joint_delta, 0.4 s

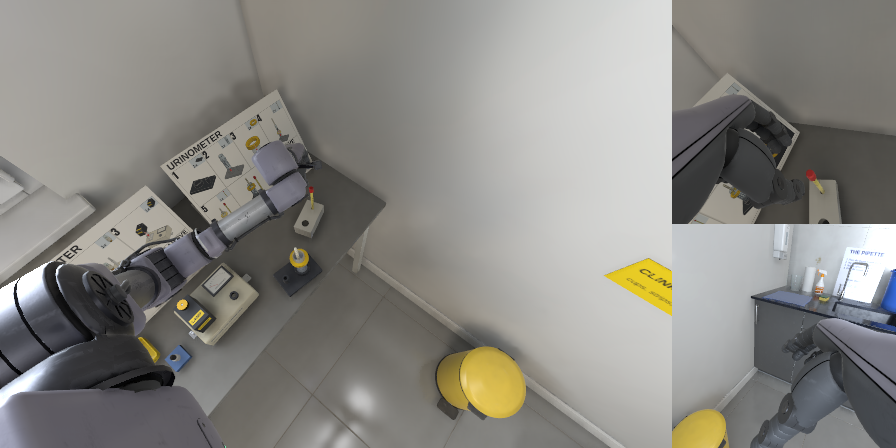R joints -50 3 125 -53 -44 112, 250 -359 257, 54 1 -84, 31 -93 19, 96, tips 15 -12 123, 26 105 124, 5 106 125, -16 106 122, -40 102 103. L joints -3 30 103 3 -73 67, 465 485 254, 14 -12 -98, -59 -81 1, 43, tips 15 -18 125, 23 -75 126, 5 -76 126, -11 -40 66, -27 -38 59. Torso joints 634. Base. Head 49 64. Camera 201 47 967, 29 34 -90, 76 -65 0

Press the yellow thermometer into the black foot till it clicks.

R500500500501500499500 L509472459457521500501t500501500r500500500l500500499 B500500500
